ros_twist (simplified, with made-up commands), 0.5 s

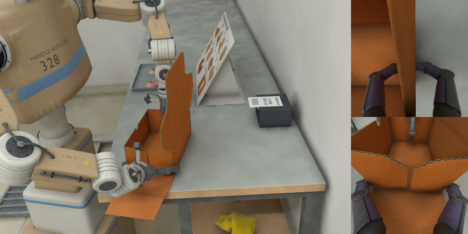R 391 -96 17, -1 88 -47, 100 1 1, 126, tips 0 -86 138, 0 81 140. L 392 119 10, 0 -2 -100, 1 100 -2, 4, tips 0 13 131, 0 -8 126. Base. Camera 761 -977 726, -26 83 -49, 96 25 -8

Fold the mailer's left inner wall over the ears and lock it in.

right_twist: {linear: {x: -0.001, y: 0.000, z: 0.000}, angular: {x: 0.00, y: 0.00, z: 0.00}}
right_gripper: {position: 0.126}
right_thumb: {thumb_x: 0.000, thumb_y: -0.012, thumb_z: -0.002}
right_index: {index_x: 0.000, index_y: 0.021, index_z: 0.002}
left_twist: {linear: {x: 0.000, y: 0.000, z: -0.023}, angular: {x: 0.00, y: 0.00, z: 0.00}}
left_gripper: {position: 0.000}
left_thumb: {thumb_x: 0.000, thumb_y: -0.001, thumb_z: 0.000}
left_index: {index_x: 0.000, index_y: 0.005, index_z: -0.008}
cmd_vel: {linear: {x: 0.000, y: 0.000}, angular: {z: 0.000}}
